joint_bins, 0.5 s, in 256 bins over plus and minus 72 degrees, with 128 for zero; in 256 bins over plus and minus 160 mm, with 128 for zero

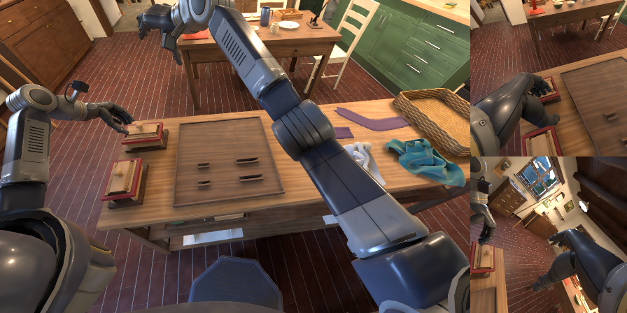R joints -25 91 -36 31 60 -51 -34, 633 281 453, 40 38 -84, 23 84 49, 96, tips 15 -12 123, 21 106 124, 4 106 125, -13 107 122, -28 104 102. L joints 72 62 -52 72 74 -79 11, 536 452 226, 5 -50 -87, -96 -27 10, 54, tips 15 -12 124, 21 -81 125, 4 -82 125, -12 -82 122, -28 -84 109. Torso joints 579. Base. Camera 108 11 671, 59 6 -80, 11 -99 0

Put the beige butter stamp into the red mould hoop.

done
